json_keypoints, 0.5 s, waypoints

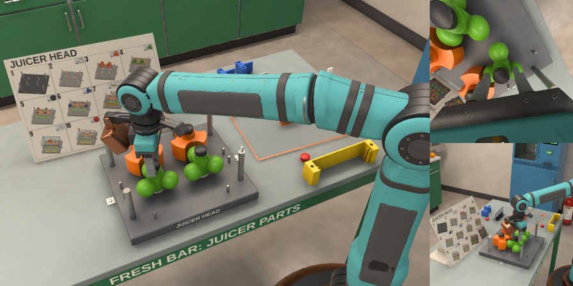R 481 370 124, 0 0 -100, -87 49 0, 49. Base. Camera -253 559 884, 66 -32 -68, -45 -89 -1
{"arm": {"points": [480.9, 370.1, 244.2, 510.8, 352.9, 124.2, 450.8, 386.7, 124.2]}, "base": [0.0, 0.0, 0.000]}

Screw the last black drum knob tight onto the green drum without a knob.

{"arm": {"points": [481.2, 370.0, 244.6, 508.6, 390.8, 124.6, 454.0, 348.8, 124.7]}}
